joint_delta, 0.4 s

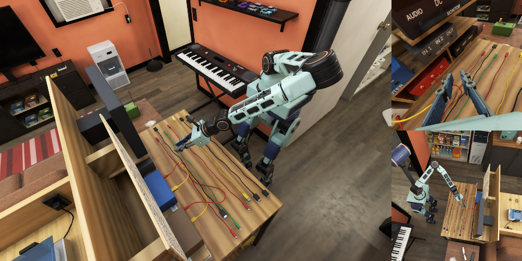R joints -61 62 -63 117 81 6 -9, 608 -50 167, 57 -51 -65, -67 -74 0, 23. Torso joints 429. Base. Camera 800 487 889, -32 -58 -74, -80 59 -11

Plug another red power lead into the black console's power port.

R529694391423399677788500 B500500500
